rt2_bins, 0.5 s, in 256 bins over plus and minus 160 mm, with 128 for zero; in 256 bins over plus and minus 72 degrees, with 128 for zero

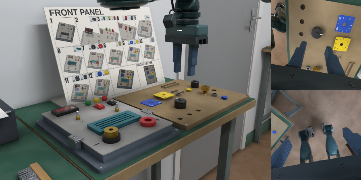R 412 -63 270, 0 0 -100, 0 -100 0, 110. L 324 349 110, 0 0 -100, 87 48 0, 40. Base. Camera -338 581 269, 94 -14 -30, -15 -99 -1

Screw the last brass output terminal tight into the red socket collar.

0 128 128 128 128 128 128 0 187 64 107 128 128 163 162 128 128 128
